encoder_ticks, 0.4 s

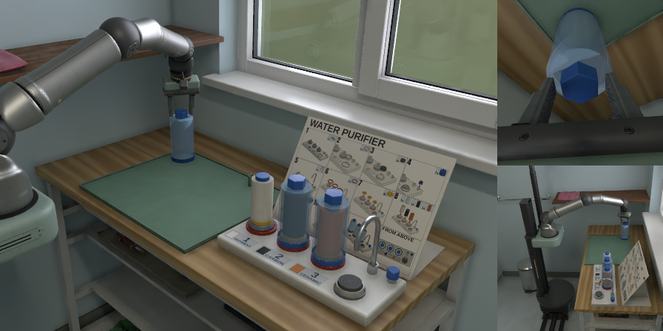R joints 1 62 34 56 -25 59 -34, 730 206 177, 11 18 -98, -87 50 0, 55. Torso joints 573. Base. Camera -342 -1111 765, 66 62 -42, 69 -72 2
2057,2759,2436,2683,1762,2724,1657,55,573,0,0,2048

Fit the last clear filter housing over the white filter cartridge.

2057,2760,2435,2684,1762,2723,1657,15,573,0,0,2048
